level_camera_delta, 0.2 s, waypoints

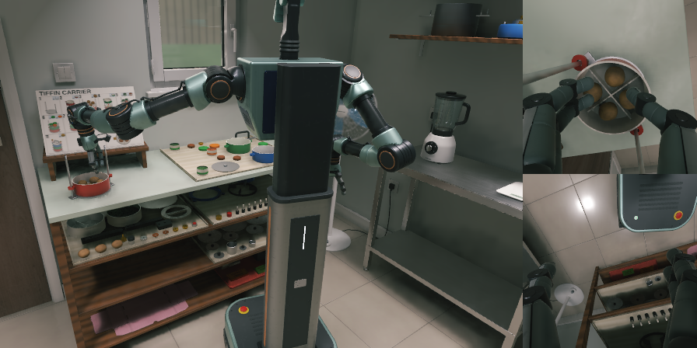R 315 671 1427, 0 100 0, -95 0 -31, 126, tips 0 -75 146, 12 74 147, -12 74 147. L -661 551 1381, 8 99 14, 21 12 -97, 38, tips 0 28 146, 12 -26 146, -12 -27 147. Base. Camera 1465, 1 38 93, 100 -3 0

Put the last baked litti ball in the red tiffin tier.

R500500500500500500500i500500500m500500500 L503528499496504500499t500500499i500500500m500500500 B500500500
